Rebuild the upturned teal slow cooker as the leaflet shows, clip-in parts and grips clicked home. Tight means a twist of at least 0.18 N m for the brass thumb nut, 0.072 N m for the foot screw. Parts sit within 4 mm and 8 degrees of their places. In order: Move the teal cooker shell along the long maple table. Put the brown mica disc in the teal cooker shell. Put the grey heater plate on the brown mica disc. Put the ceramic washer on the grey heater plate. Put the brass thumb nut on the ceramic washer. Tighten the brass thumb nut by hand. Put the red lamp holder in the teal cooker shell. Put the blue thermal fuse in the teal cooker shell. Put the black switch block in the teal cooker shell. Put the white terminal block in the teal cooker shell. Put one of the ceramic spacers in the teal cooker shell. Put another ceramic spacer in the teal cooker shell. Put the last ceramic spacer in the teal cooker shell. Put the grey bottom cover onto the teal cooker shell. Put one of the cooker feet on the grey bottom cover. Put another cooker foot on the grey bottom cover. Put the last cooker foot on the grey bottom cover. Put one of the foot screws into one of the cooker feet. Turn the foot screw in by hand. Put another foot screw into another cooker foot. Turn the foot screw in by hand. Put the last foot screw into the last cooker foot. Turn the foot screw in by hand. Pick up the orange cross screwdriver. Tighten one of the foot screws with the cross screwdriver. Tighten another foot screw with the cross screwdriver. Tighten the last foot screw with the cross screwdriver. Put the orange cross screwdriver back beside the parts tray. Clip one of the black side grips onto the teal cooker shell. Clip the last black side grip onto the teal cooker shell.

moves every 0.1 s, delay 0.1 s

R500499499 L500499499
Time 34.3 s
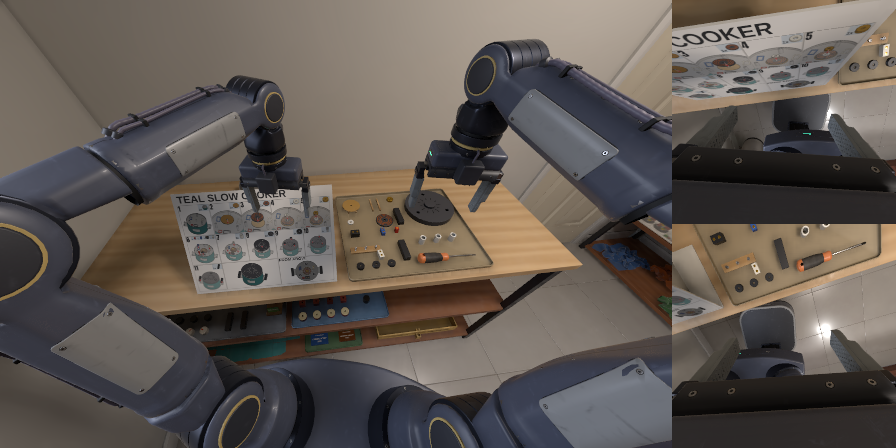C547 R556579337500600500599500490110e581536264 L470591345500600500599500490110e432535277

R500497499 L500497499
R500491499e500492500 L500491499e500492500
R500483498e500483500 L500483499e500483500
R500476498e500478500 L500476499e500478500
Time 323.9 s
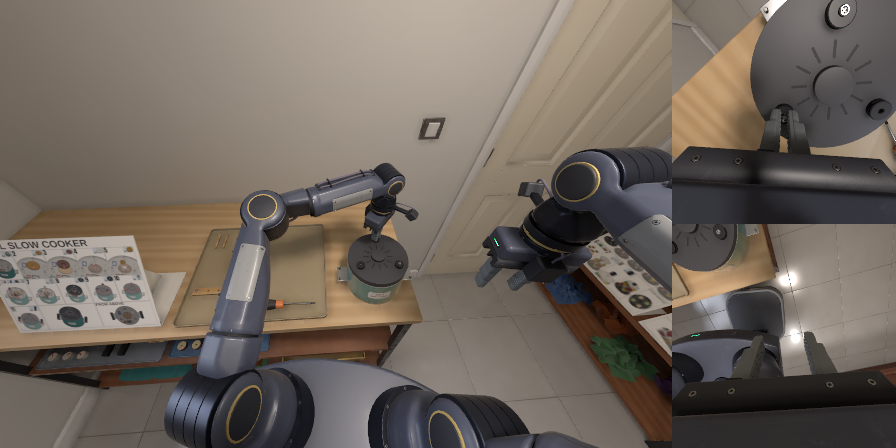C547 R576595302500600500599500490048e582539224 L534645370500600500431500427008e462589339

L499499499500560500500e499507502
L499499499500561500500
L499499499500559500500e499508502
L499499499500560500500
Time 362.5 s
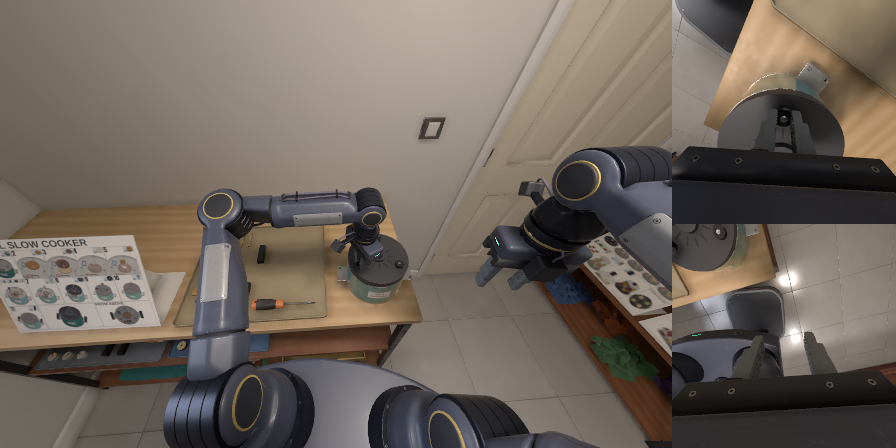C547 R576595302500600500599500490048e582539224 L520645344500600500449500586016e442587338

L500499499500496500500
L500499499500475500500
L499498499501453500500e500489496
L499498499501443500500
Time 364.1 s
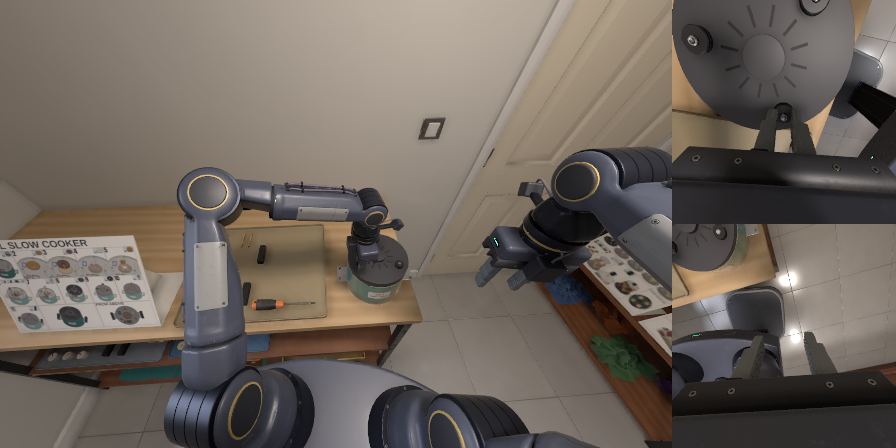C547 R576595302500600500599500490048e582539224 L520645344500600500528500404016e446566327

L499499499500440500500
L500499499500440500500e507487490
L500499499501440500500
L499499499501439500500
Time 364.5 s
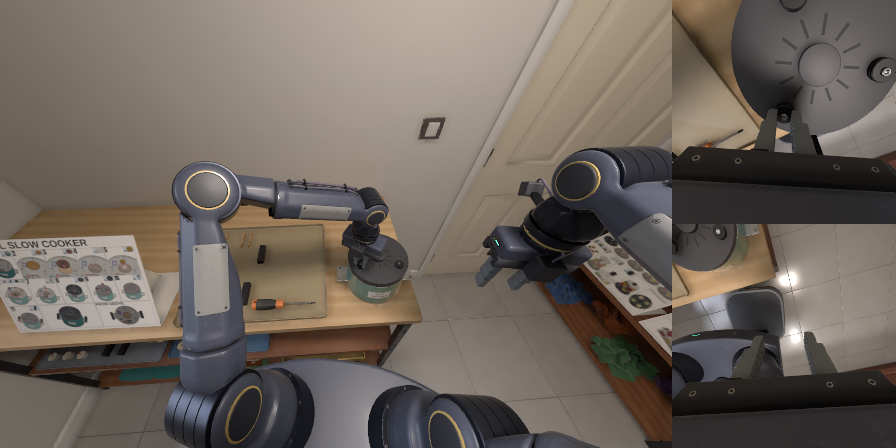C547 R576595302500600500599500490048e582539224 L520644344500600500591500459016e449560323

L499499499500439500500e508488489
L499499499500440499500
L499499499500440499500
L500499499500439500500e510489489
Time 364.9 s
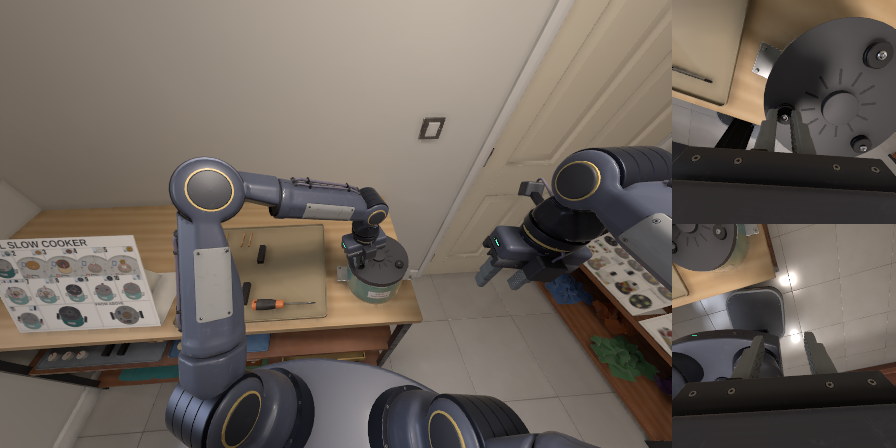C547 R576595302500600500599500490048e582539224 L520644344500600500583500555016e454553317

L500499499500440500500
L499500499500440500500
L499500499500445500484e509492490
L499500499500465500500
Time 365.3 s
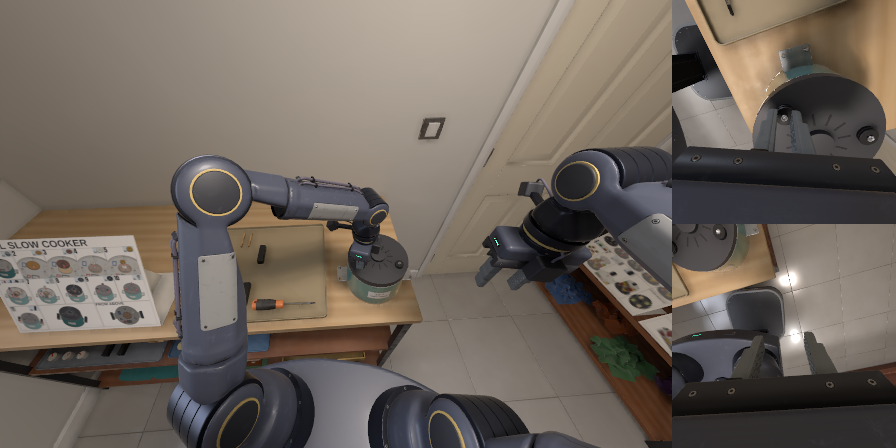C547 R576595302500600500599500490048e582539224 L520645344500600500521500598016e458550313

hold
hold
hold
hold
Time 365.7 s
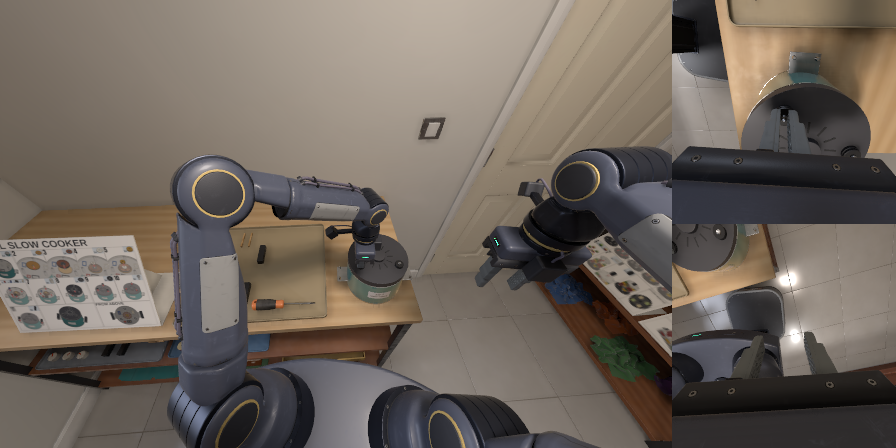C547 R576595302500600500599500490048e582539224 L520645344500600500501500600008e459549312

L499499499500504500500
L499499499500524500500
L499499499500547500500
L499499499500558500500e488511513
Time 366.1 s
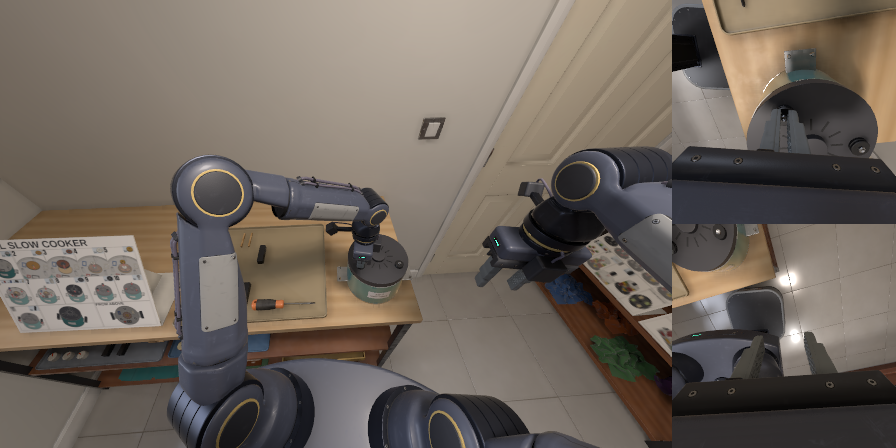C547 R576595302500600500599500490048e582539224 L520645344500600500524500597008e458550312

L499499499500561500500
L499499498500559500500
L499499498500559500500
L499499498500561500500e489513513
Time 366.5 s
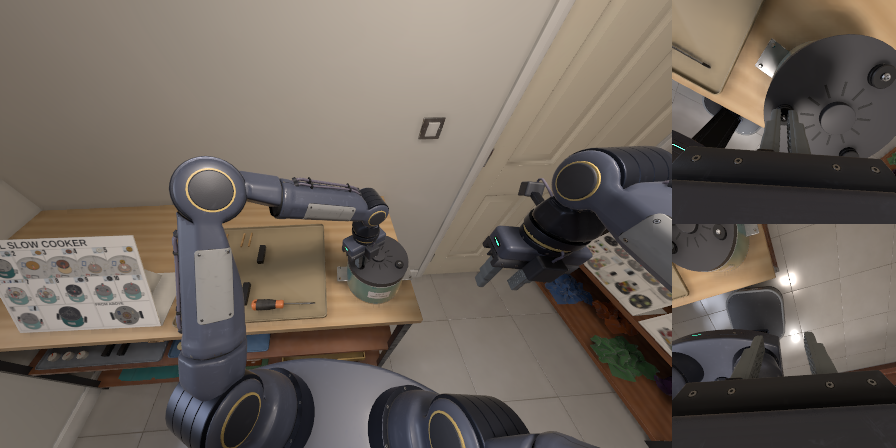C547 R576595302500600500599500490048e582539224 L520645344500600500590500544008e454554317

L499499498500561500500
L499499498499560500500
L499499498499559500500e492515513
L499499498500560500500
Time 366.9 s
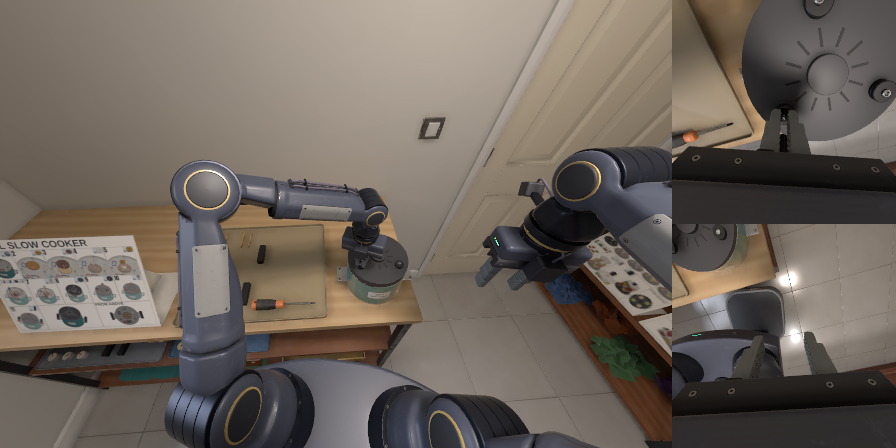C547 R576595302500600500599500490048e582539224 L520645344500600500591500458008e450559322

L499499498500561500500
L498499498500559501500e493517512
L498499499500561501500
L498499499500561500500
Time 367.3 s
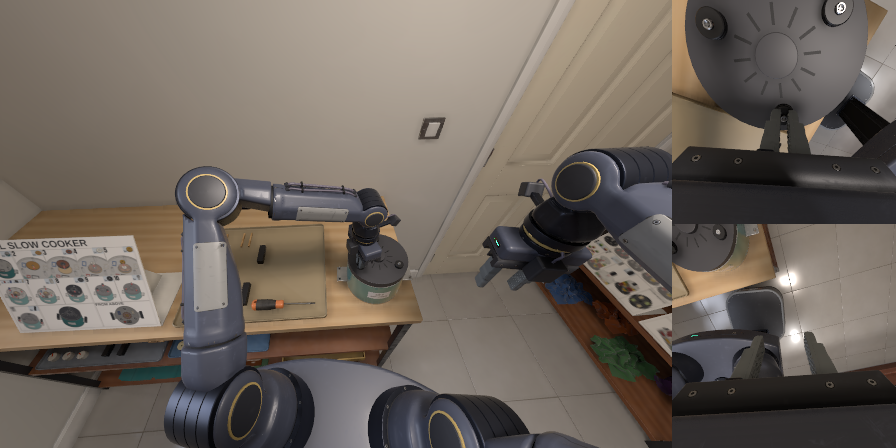C547 R576595302500600500599500490048e582539224 L520645344500600500525500403008e446565327

L499499499500560500500e495516510
L499499499500559500500
L499499499500560500500
L499499499500560500500e497517509
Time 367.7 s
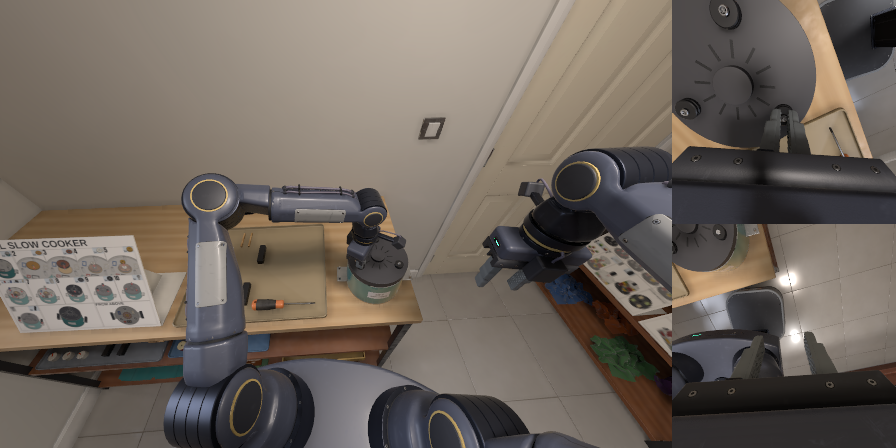C547 R576595302500600500599500490048e582539224 L520645344500600500441500419008e444572331

L499499499500560500500
L499499499500561500500e498517508
L499499499501560500500
L499499499501560500500e498516507
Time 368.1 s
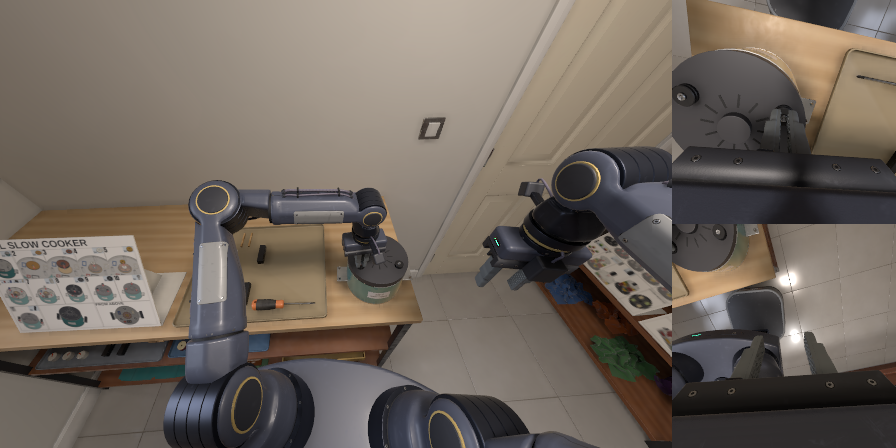C547 R576595302500600500599500490048e582539224 L520645344500600500400500494008e443578334

L499499500500560500500
L500499499500561500500
L500499499500556500500e500514505
L500499499500535500500
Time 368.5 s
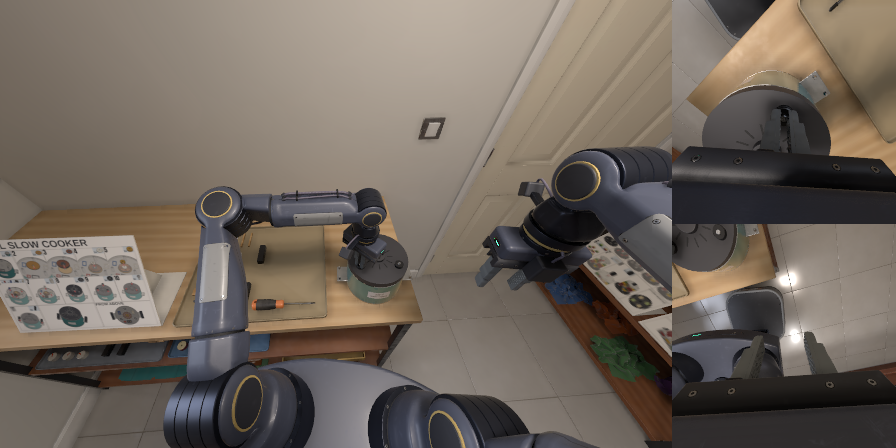C547 R576595302500600500599500490048e582539224 L520645344500600500432500573008e442584337

L500499499500514500500
hold
hold
L500499499500500499510
L500499499500500499508
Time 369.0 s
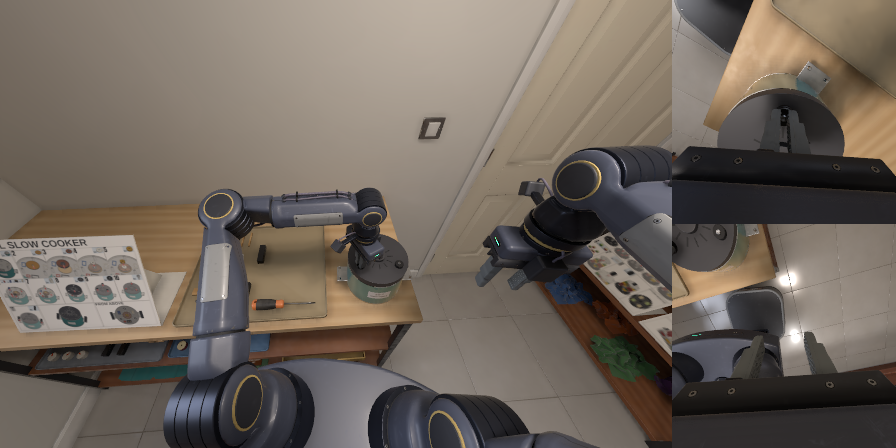C547 R576595302500600500599500490048e582539224 L520645344500600500449500586008e442587338

hold
hold
L499500499500496500500
L499499499500475500500
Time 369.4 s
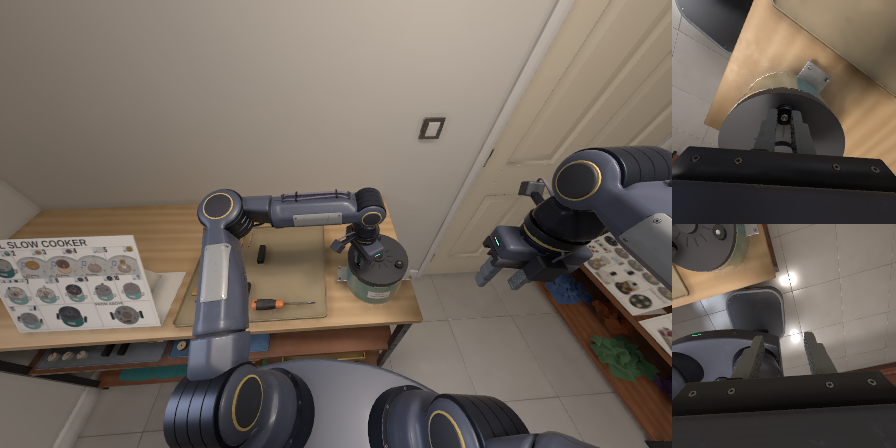C547 R576595302500600500599500490048e582539224 L520645344500600500449500586016e442587338

L499499499500453500500e501490497
L499499499500443500500
L500499499500440500500
L499499499500440500500e502486494
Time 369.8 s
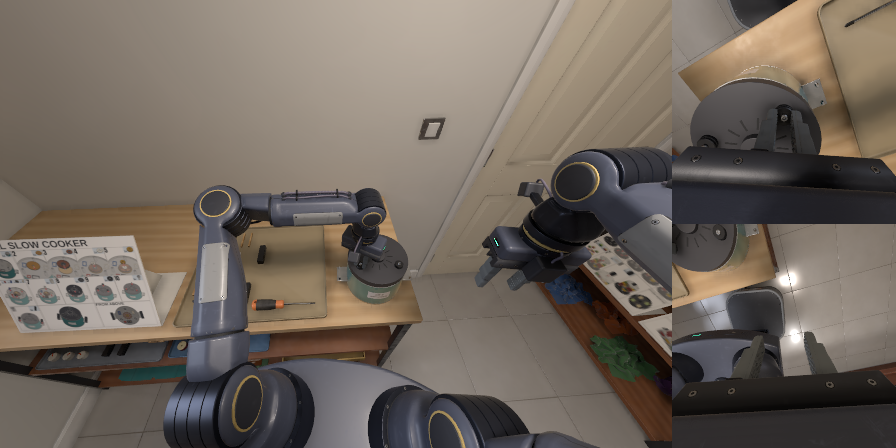C547 R576595302500600500599500490048e582539224 L520645344500600500406500535016e442583336

L499499499500440500500
L499500499500440500500e502487493
L500499499500440500500
L500499499500441500500e503486493
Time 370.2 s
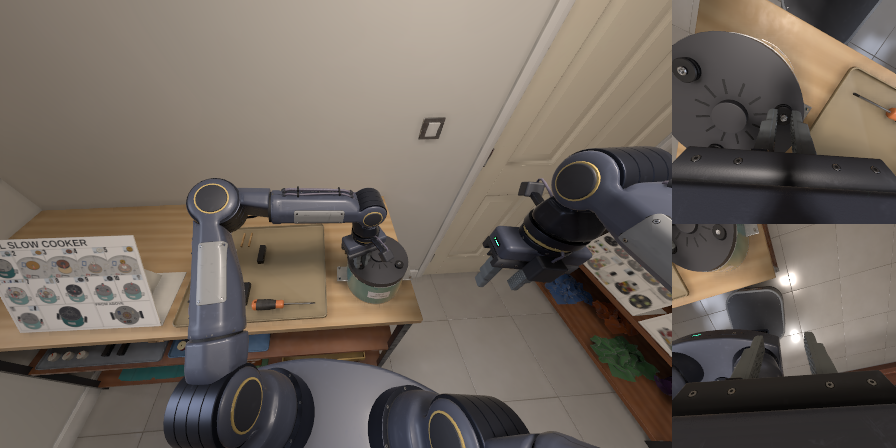C547 R576595302500600500599500490048e582539224 L520645344500600500413500450016e443576333

L499499499500439500500
L499499499500439500500
L499499499500439500500e505486491
L500499499500440500500
